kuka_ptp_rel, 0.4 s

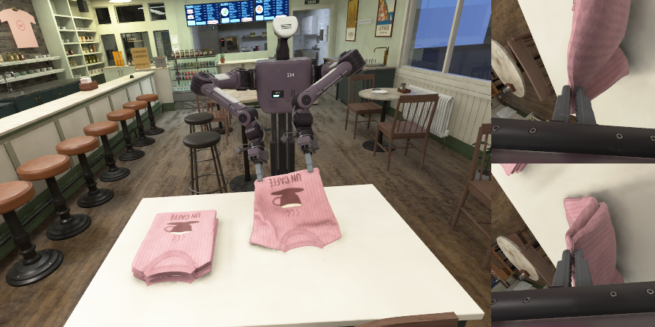R joints 99 37 -121 101 -39 -29 72, 616 -135 207, 63 9 -77, -75 31 -58, 4. L joints 109 11 -124 85 -55 -19 -123, 654 63 261, 63 8 -77, -75 31 -58, 7. Torso joints 832. Base. Camera 1638 -106 752, -91 -8 -42, -5 100 -7

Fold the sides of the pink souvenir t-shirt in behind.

R: PTP_REL {A1 -2.52, A2 -1.22, A3 -2.79, A4 3.33, A5 3.07, A6 -6.93, A7 0.49}
R: GRIP(1.6)
L: PTP_REL {A1 -2.03, A2 2.94, A3 -1.94, A4 7.76, A5 1.90, A6 -7.69, A7 4.98}
L: GRIP(7.6)
